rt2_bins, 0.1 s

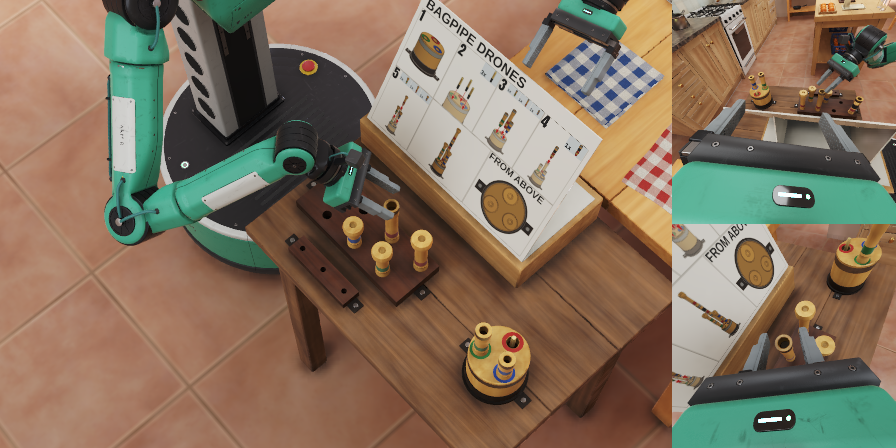R 590 -142 178, 63 43 -64, 57 -82 0, 44. L 692 154 380, 18 -89 -42, -96 -8 -25, 110. Camera 1273 -771 1952, -36 27 -89, 68 74 -5

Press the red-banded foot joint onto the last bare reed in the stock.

0 128 129 125 128 128 128 153 128 128 128 128 128 128 0
